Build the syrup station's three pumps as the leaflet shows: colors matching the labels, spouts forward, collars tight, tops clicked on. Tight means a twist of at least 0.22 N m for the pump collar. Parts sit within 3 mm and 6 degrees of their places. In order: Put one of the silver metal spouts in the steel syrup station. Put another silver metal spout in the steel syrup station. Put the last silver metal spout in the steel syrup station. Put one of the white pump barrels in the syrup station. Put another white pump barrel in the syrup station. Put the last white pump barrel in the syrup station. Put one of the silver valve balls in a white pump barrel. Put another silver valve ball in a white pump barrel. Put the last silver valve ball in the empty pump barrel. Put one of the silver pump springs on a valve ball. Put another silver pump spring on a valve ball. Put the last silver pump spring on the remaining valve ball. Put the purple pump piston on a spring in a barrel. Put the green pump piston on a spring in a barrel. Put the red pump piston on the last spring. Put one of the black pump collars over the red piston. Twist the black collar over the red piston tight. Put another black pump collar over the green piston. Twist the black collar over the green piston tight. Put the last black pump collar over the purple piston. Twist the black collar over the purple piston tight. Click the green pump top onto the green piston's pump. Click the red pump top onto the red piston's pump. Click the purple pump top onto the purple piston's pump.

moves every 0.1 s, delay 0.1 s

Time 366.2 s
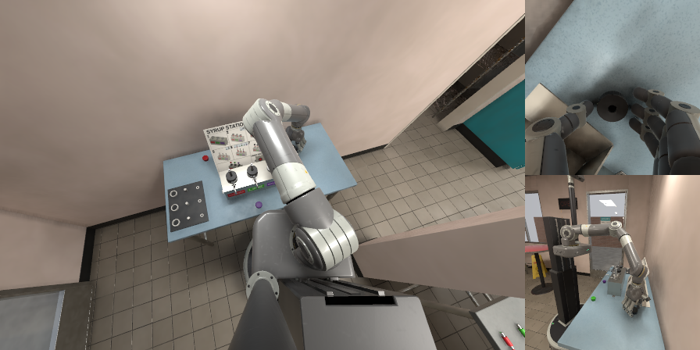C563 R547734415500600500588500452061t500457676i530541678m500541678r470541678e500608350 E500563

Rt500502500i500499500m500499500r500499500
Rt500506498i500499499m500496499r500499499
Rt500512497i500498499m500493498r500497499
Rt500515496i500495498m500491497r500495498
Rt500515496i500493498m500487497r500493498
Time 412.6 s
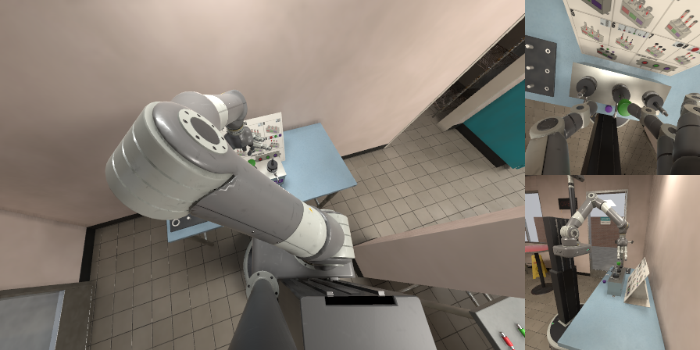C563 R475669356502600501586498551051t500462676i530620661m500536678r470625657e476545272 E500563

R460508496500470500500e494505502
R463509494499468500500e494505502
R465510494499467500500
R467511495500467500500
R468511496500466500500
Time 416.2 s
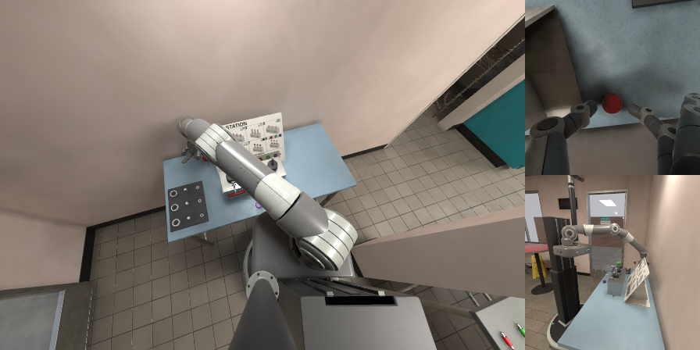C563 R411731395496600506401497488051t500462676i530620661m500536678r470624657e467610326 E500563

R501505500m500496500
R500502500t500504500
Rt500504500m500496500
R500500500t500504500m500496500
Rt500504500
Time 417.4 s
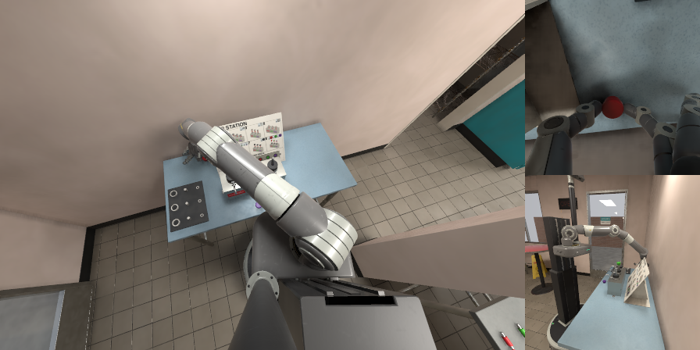C563 R411734396496600507401497488034t500470676i530620661m500528678r470624657e467612326 E500563

Ri500494505m500474490r500492506
Rt500520493i500495504m500473489r500492506
R500498500i500494504r500492506
R500493500r500492505
R499485498i500497502r500492505
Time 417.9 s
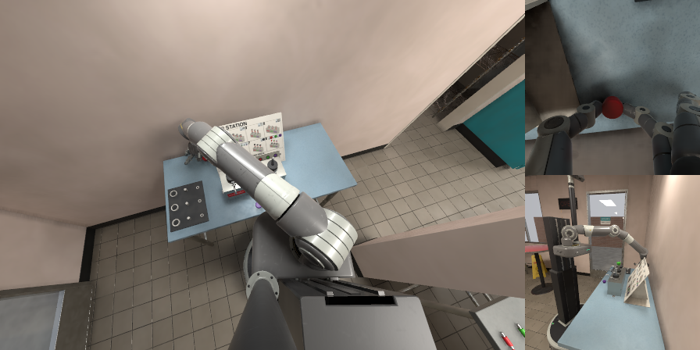C563 R411734396496600507401497488030t500472675i530611668m500526677r470613667e467612326 E500563

R493475490500501500500r500493505e493479490
R486468481r500492505e490472482
R484466470500502499500r500495503
R488468462500503499500r500501499
R504468463r500501499
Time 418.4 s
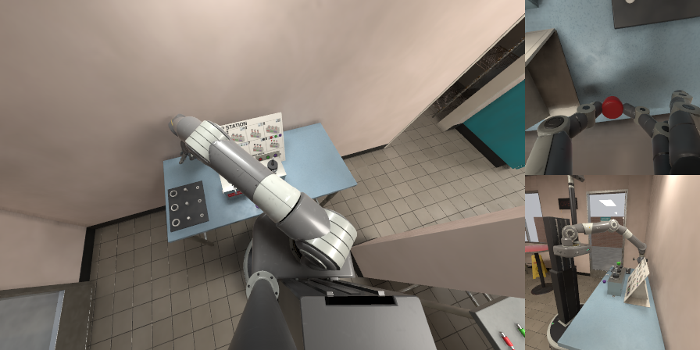C563 R406720388496600507401497490030t500472675i530605672m500526677r470601674e463599319 E500563

R523467468499501500500r500499500
R538465473499501500500
R546465477r500497502
R549466478r500496502
R550466478e528453481
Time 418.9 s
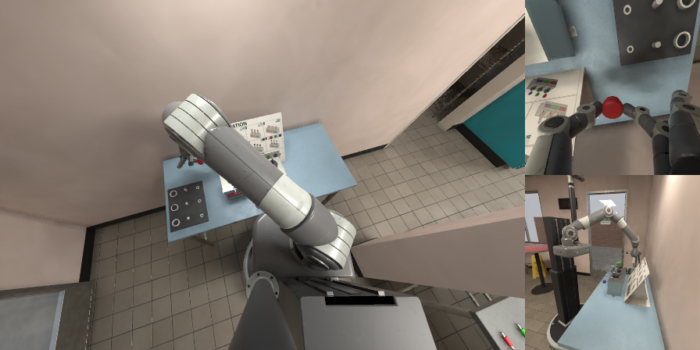C563 R419702371495600508400496492030t500472675i530606672m500526677r470600674e470568308 E500563

R548464477r500499500
R545462476r500499500
R544461476
R542462475499499498500r500498501
R537467476499498498500
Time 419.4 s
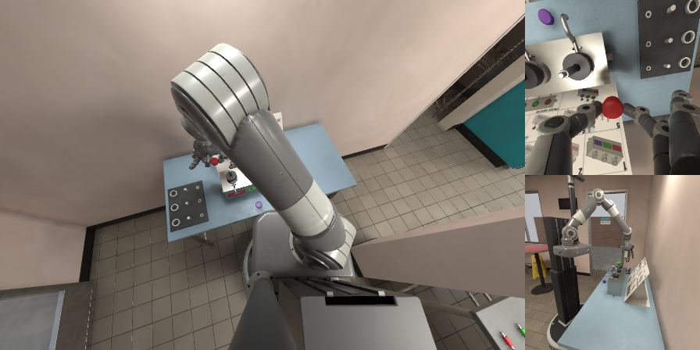C563 R444681357495600508400495492030t500472675i530606672m500526677r470597676e489542295 E500563

R532475478
R524490483499499499500
R517502488
R509509494
R503510498
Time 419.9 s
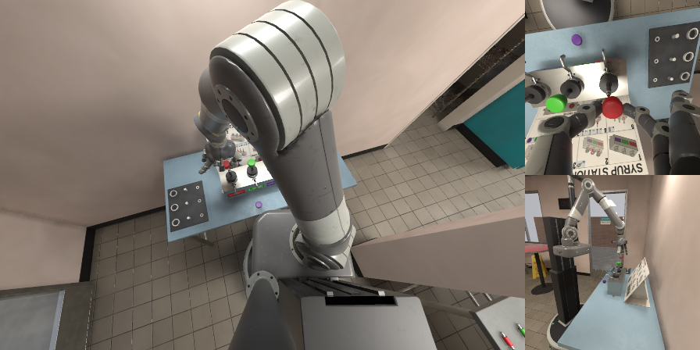C563 R460671346495600507401496490030t500472675i530606672m500526677r470596676e503531286 E500563

R501507500
R500502500500500499500
hold
hold
hold
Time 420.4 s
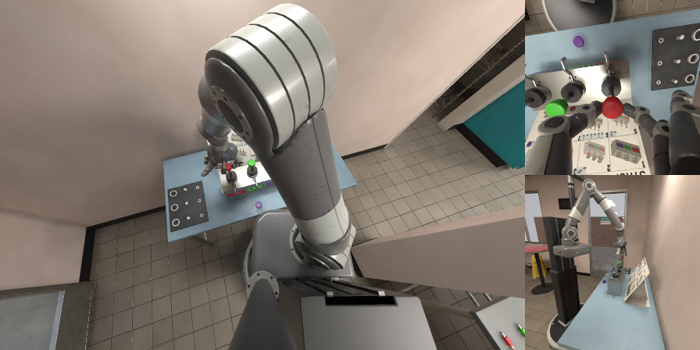C563 R461674346496600507401497490030t500472675i530606672m500526677r470596676e502532287 E500563

R501502500500500499500
R501505500
R500506500500500499500
R500506501
R500505500
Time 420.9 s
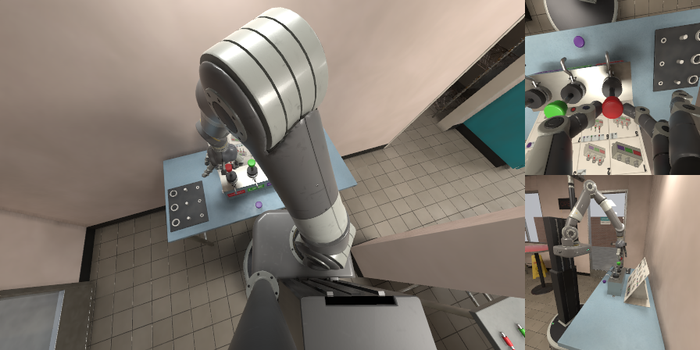C563 R461676346498600507401499489030t500472675i530606672m500526677r470596676e500533287 E500563

R501505500
R501505500
R500505500
R500506499
R500506500
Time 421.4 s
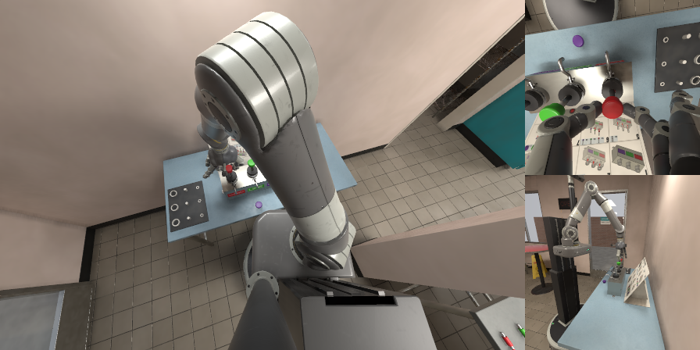C563 R461679346498600507401499489030t500472675i530606672m500526677r470596676e498534289 E500563

R501506500
R500508500e493504501
hold
hold
R501507499
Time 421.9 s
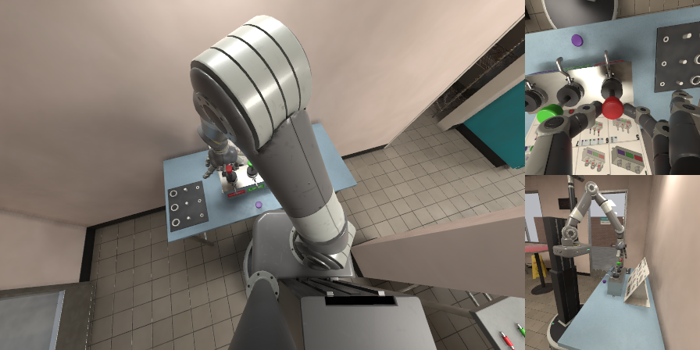C563 R461680346498600507401498489030t500472675i530606672m500526677r470596676e497535289 E500563

hold
R501506499t500513496i500502499m500480494r500499500
R500502500t500504499i500501500m500494499r500499500
R500500500t500499500m500501500r500501500
R501500500t500498500m500502500r500501500
R501500500t500497500m500503500
Rt500495500i500501499m500504500r500501499
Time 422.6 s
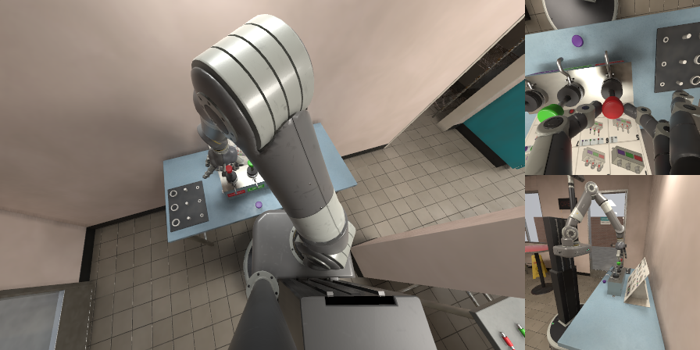C563 R461680346498600507401499490034t500471675i530606672m500528677r470596676e498534289 E500563

Rt500492500i500508494m500507500r500515492
Ri500511492m500505501r500517490
Rt500496501r500516490
R500499500i500517487r500511492
R500494500r500512490e499495500
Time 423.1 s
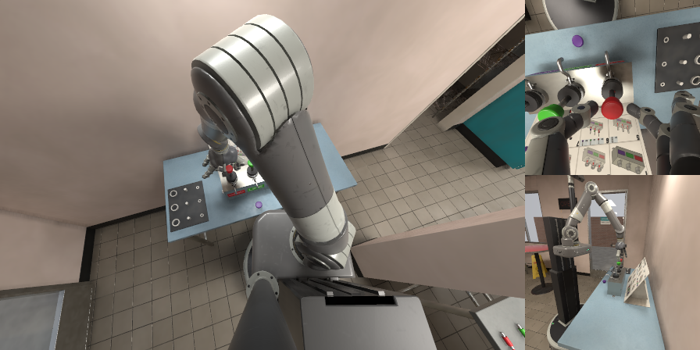C563 R461680346498600507401499490048t500463675i530610669m500535678r470611668e497535289 E500563

R500487500i500510492r500510492e499487500
R500480500i500505495r500507494e500481500
R501475500i500503497e502478499
R501475500e502477499
R500478499t500499500i500503497r500501499e500479500
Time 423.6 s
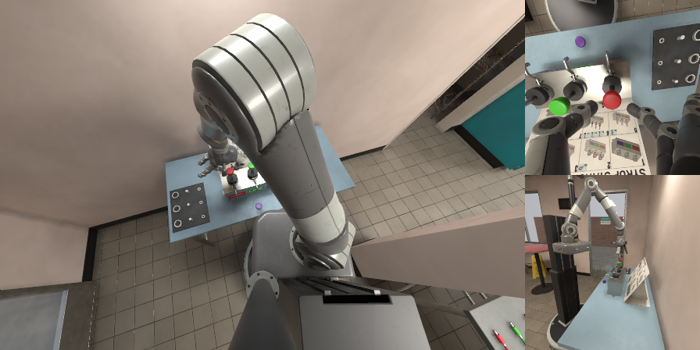C563 R461678346498600507401499490049t500463676i530621660m500535678r470624658e498534288 E500563

R500479499i500505496e500480500
R500481500e499481500
R500486500i500504496e496483503
R500493500i500501499e496490504
hold
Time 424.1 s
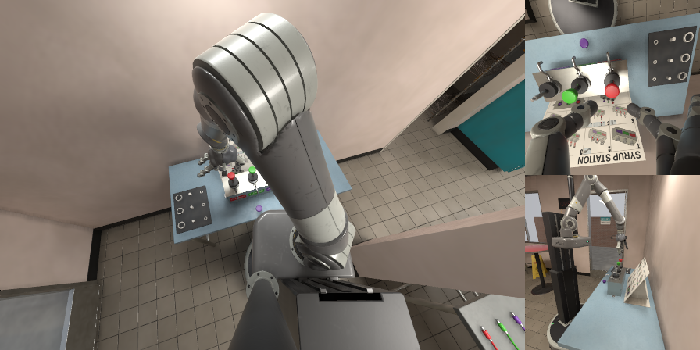C563 R461679346498600507401499490050t500462676i530625657m500535678r470625657e498534288 E500563

hold
hold
hold
R504505497t500499500m500501500
R508513493500498500500
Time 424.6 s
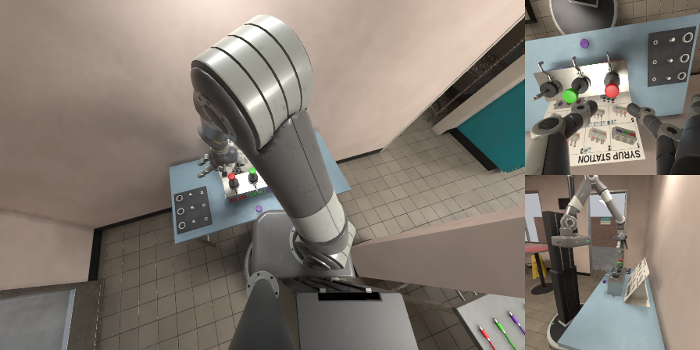C563 R461680346498600507401499490050t500462676i530625657m500535678r470625657e497535289 E500563

R515522485500495500500
R522529478500491500500m500501500
R533531478500485500500
R541529481500481501500
R542526486501480501500
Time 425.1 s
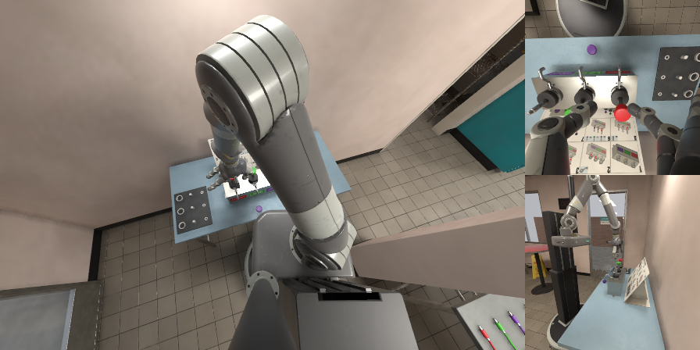C563 R472693337498600506403499475051t500461676i530625657m500536678r470625657e498536294 E500563

R540525489501480501500
R537529488500480501500
R536534487500480501500
R531539484500481502500
R522546480500481502500e499542550
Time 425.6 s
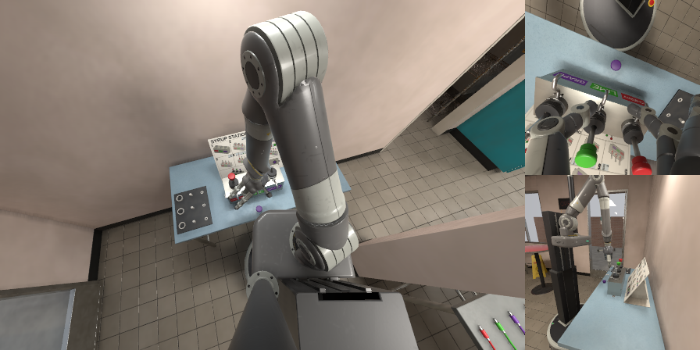C563 R493709330494600506420498439052t500461676i530625657m500536678r470625657e508543314 E500563

R511550481501483501500e486552545
R500552484501485501500
R495547488500488500500
R494537492500491500500
R494527495501494500500
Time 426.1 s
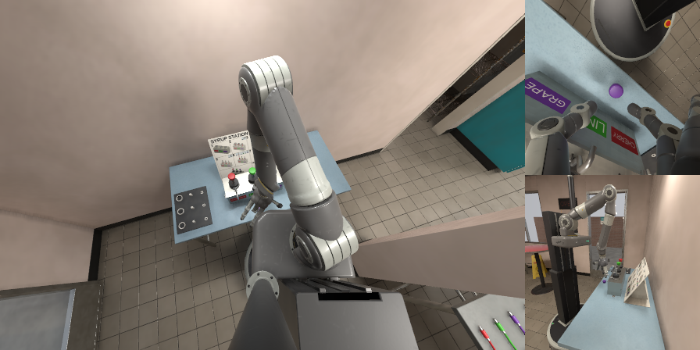C563 R498736320490599503443497418052t500461676i530625657m500536678r470625657e500570336 E500563

R496519497500497500500
R497511499500498500500
hold
R500500500
hold
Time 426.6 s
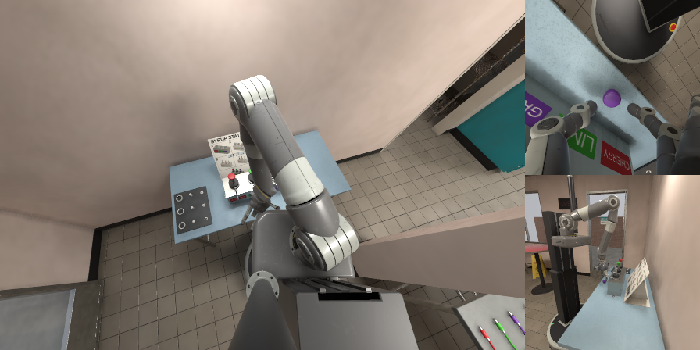C563 R496746319490599503449497414052t500461676i530625657m500536678r470625657e494581339 E500563

hold
R500505500
R499510500500500501500
R499513500
R500515500
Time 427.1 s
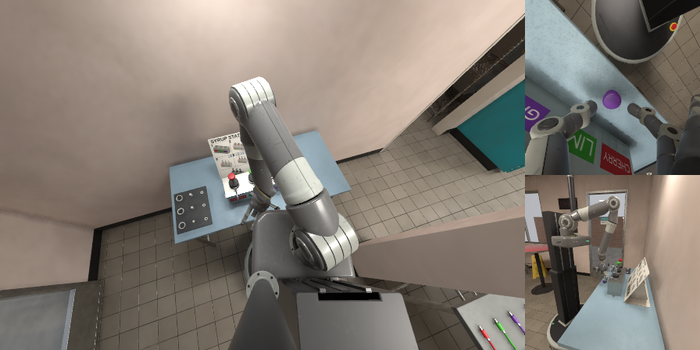C563 R495748319489599503449497414052t500461676i530625657m500536678r470625657e494583340 E500563

R501513500
R500508500t500505500m500496500
R500504500m500495500
R500502500t500505500m500495500
R500501500t500506500m500495500
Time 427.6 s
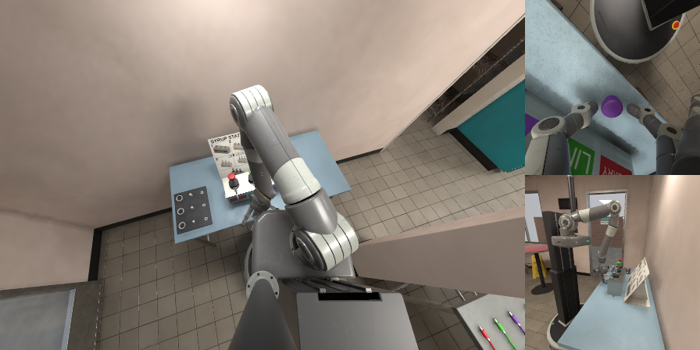C563 R495754319489599503449497414046t500464676i530625657m500534678r470625657e493590342 E500563

Rt500506500m500495500
Rm500495500
Rt500505500m500495500
Rt500501500m500499500
Rt500507498i500497503m500489497r500497503
Rt500514495i500493506m500479492r500493506
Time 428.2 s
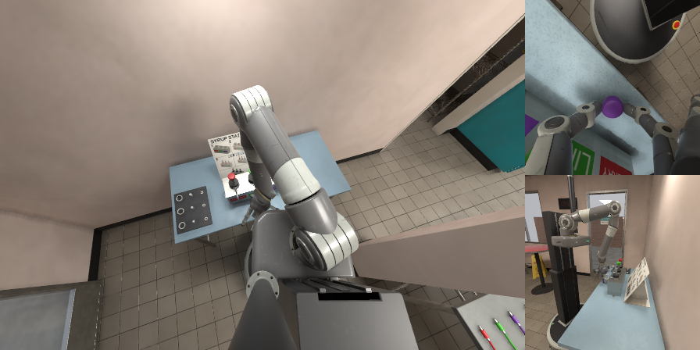C563 R495754319489599503449497414034t500470676i530625657m500528678r470625657e493590342 E500563

Rt500520492i500493506m500471488r500493506
Rt500519493i500492506r500492506
Rt500520493i500492506m500472489r500492506
Ri500492506r500492506
Ri500492505r500492505
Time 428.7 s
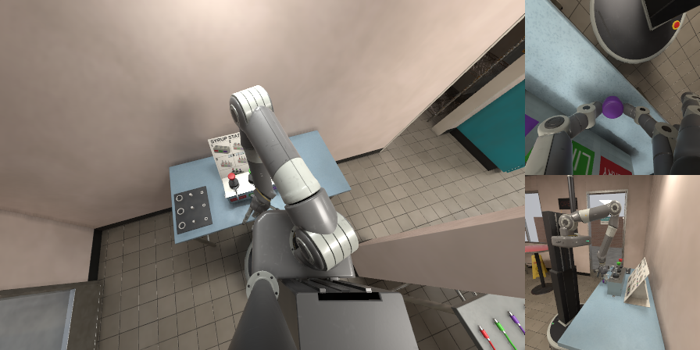C563 R495754319489599503449497414030t500472675i530614666m500526677r470614665e492590342 E500563

R500499500i500492505r500492505
R500493500i500492505r500492505
R501484500i500492505r500492505
R505470502500501500500i500493504r500492504e513467494
R509458504500502500500e522453490
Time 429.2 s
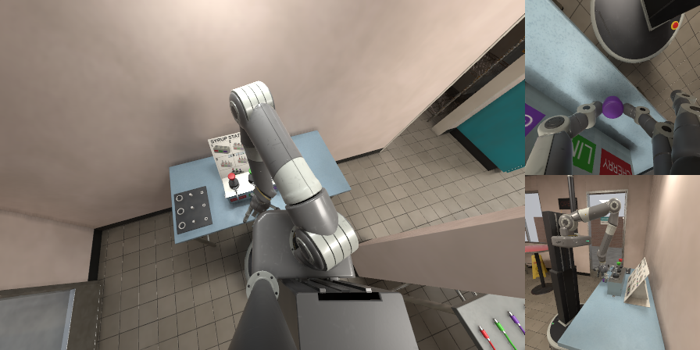C563 R496749319489599503449497414030t500472675i530602673m500526677r470602673e493586341 E500563

R513450508500503500500e530444484
R517447512500504500500i500498501r500496502e538441479
R518447519500505500500e545441474
R517448524499507500500e549444469
R514451529499512499500e546452466
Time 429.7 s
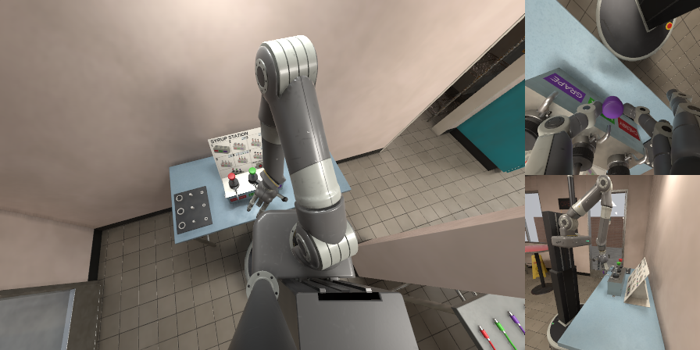C563 R504720326489599504443497418030t500472675i530598675m500526677r470595676e511556331 E500563

R511455531499519499500
R507459532499524500500
R504463532500527500500
R501466531500530500500
R499469528500532500500
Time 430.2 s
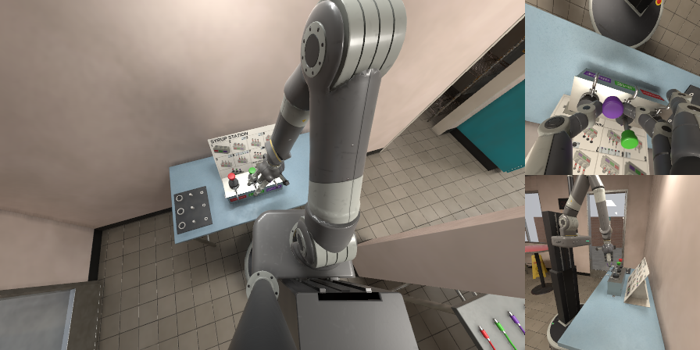C563 R508697343492599508414497449030t500472675i530598675m500526677r470595677e528536312 E500563

R500474524500534500500
R501478520500537500500
R503484518500538500500
R505490516499538499500
R508497516499535499500
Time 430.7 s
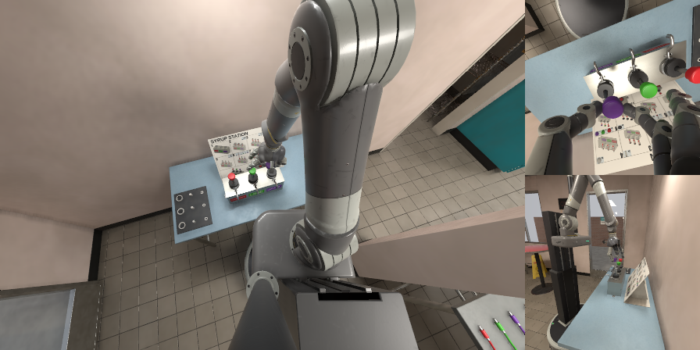C563 R509685355498599511401496517030t500473675i530598675m500526677r470595677e522530300 E500563

R510504517500529500500
R510515512501521500500
R506522507500514499500
R502521503500508499500
R500515500
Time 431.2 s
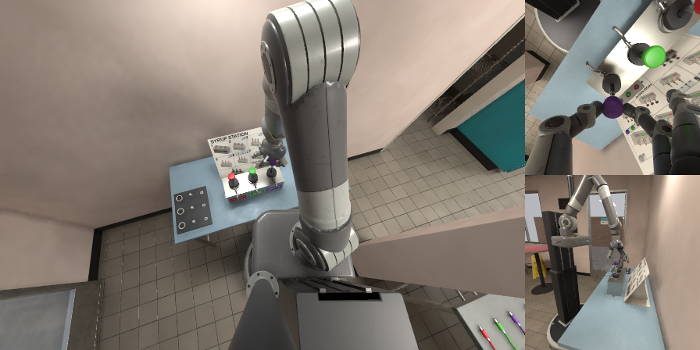C563 R513691362503599510418497557030t500473675i530598675m500526677r470595677e514535306 E500563

R501507499
R501502499
hold
hold
hold
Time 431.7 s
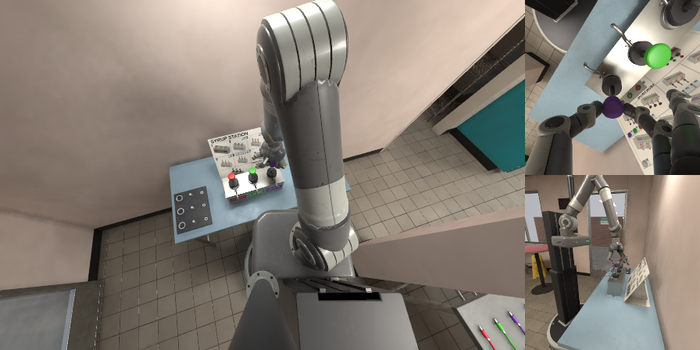C563 R514694361504599510419497558030t500473675i530598675m500526677r470595677e512538309 E500563

R501502500
R500504500
R500505500
R500505500
R500506499
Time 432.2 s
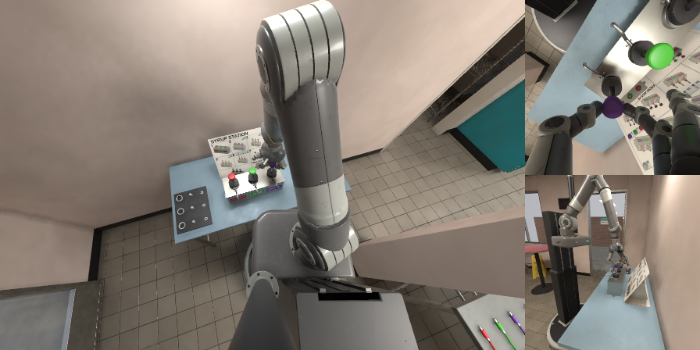C563 R514696362504599510419497558030t500473675i530598675m500526677r470595677e512539310 E500563

R500506500
R500505500
R500505500
R500505499
R500505500
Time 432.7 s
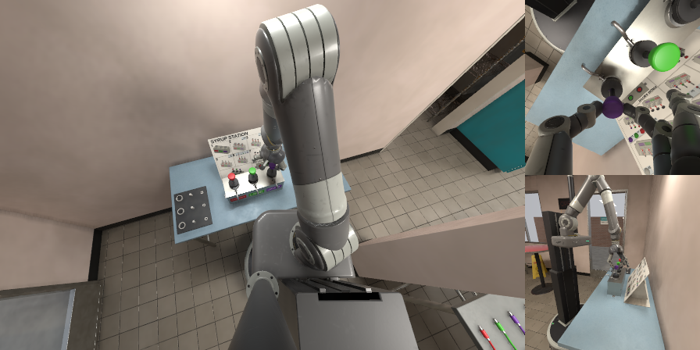C563 R514699361504599510419497558030t500473675i530598675m500526677r470595677e512541313 E500563

R500506500
R500508499
hold
R500507499
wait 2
R500503499499501500500t500509498m500485496
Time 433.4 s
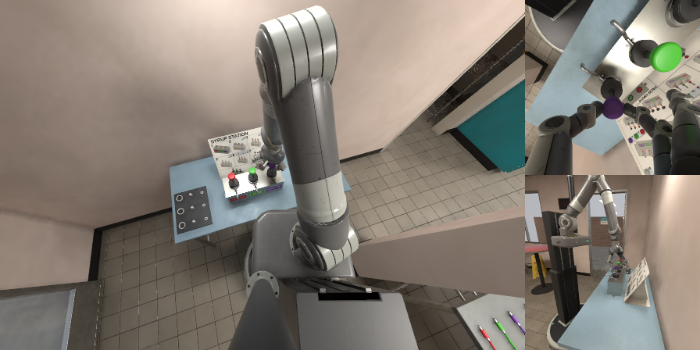C563 R513700362504599511419497558030t500473675i530598675m500527677r470595677e512541315 E500563

R500500499t500499500m500499500
R501500500t500499500m500501500
R501500500t500498500m500502500
Rt500497500m500503500
Rt500493500i500508496m500506500r500509496
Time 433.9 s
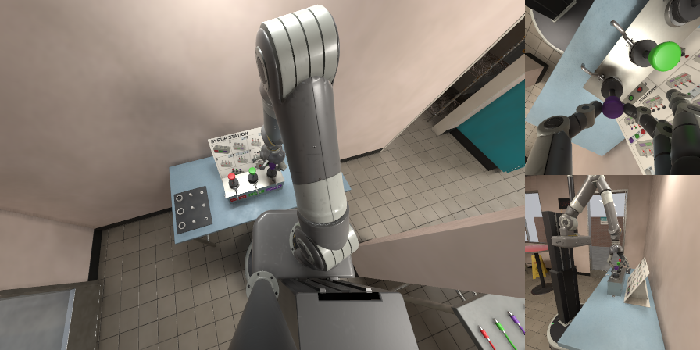C563 R514700362504599510419497559035t500470675i530598675m500529678r470595677e512541314 E500563

Rt500492500i500515491m500507500r500517491
Ri500516490m500505500r500518489
Ri500513491r500515490
R500498500i500512491r500513491
R500493500i500510492r500512491
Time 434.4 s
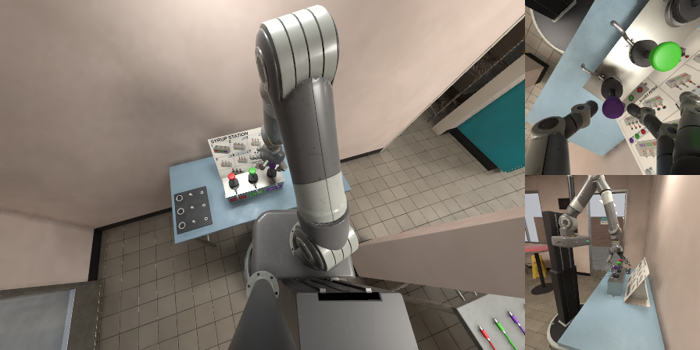C563 R514700361504599510419497559050t500463676i530615665m500536678r470614665e512541314 E500563

R500486499i500507494
R500480499i500504496r500504496
R501474496t500492500m500508500
R504469489t500490500i500503497m500510500
R506468480i500503497
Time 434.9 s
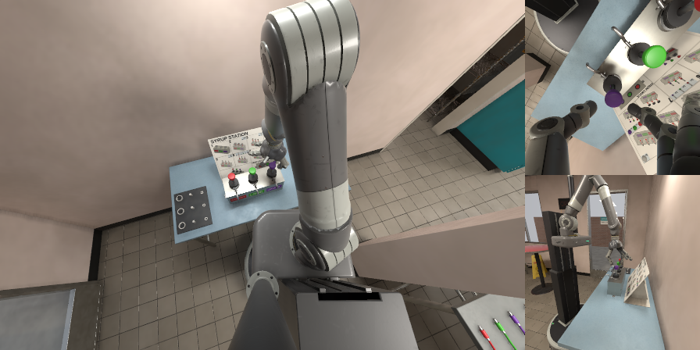C563 R514689360503599510419497559056t500460676i530621660m500539678r470624658e514535306 E500563

R509472471
R510478468
R509485472i500503497
R507490479
R505494486i500503497
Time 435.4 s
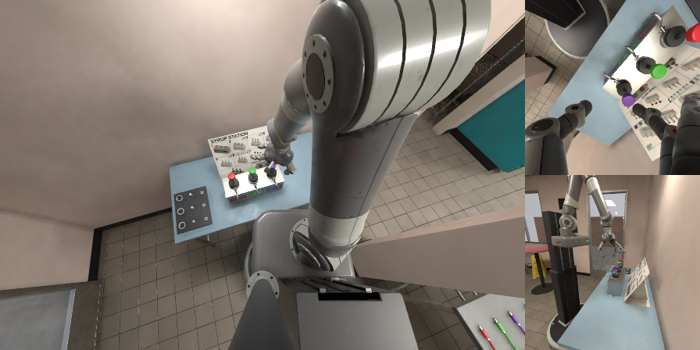C563 R518676345503599511419496559069t500453676i530620661m500545678r470624657e523525286 E500563

R502496493i500503497
hold
R500500500i500503497
Ri500503497
Ri500503497
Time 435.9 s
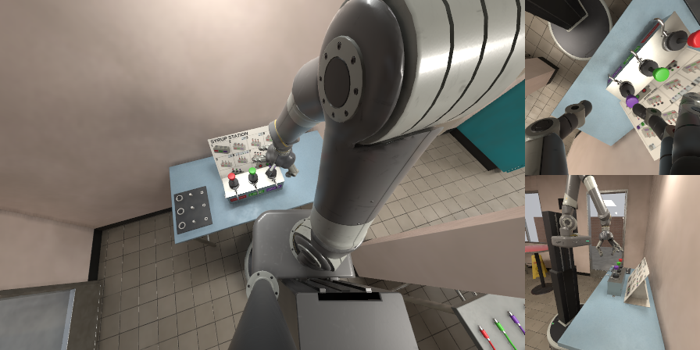C563 R519675342504599510419497559069t500453676i530617663m500545678r470624657e526524281 E500563

hold
Ri500505496
Ri500506495
hold
Ri500505496
Ri500505496
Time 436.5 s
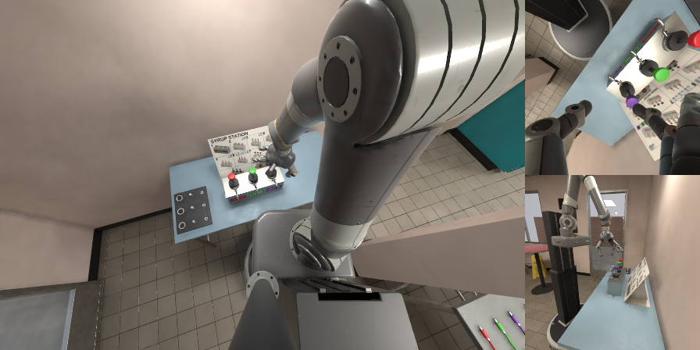C563 R519675342504599510419497559069t500453676i530619662m500545678r470624657e526524281 E500563

Ri500505496
Ri500503497
hold
hold
hold
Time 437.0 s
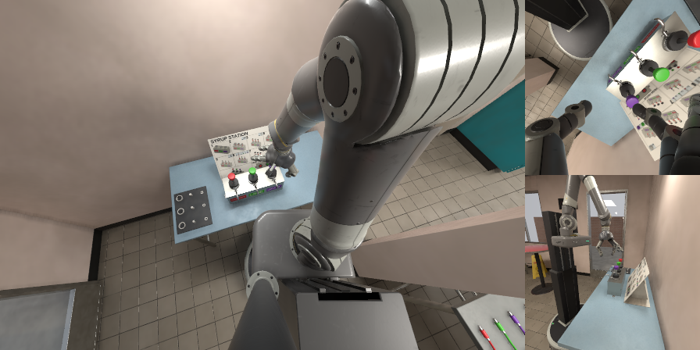C563 R519675342504599510419497559069t500453676i530624658m500545678r470624657e526524281 E500563

hold
hold
hold
hold
hold
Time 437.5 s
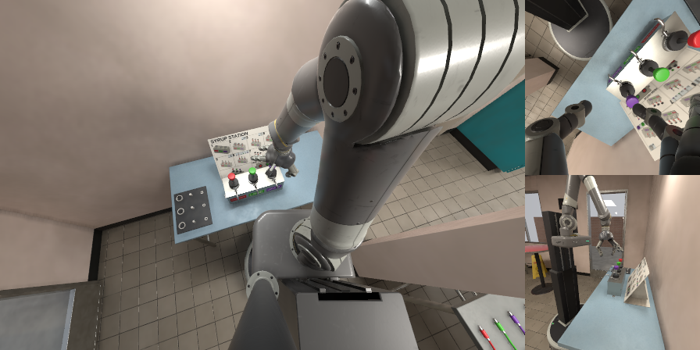C563 R519675342504599510419497559069t500453676i530624657m500545678r470624657e526524281 E500563

done
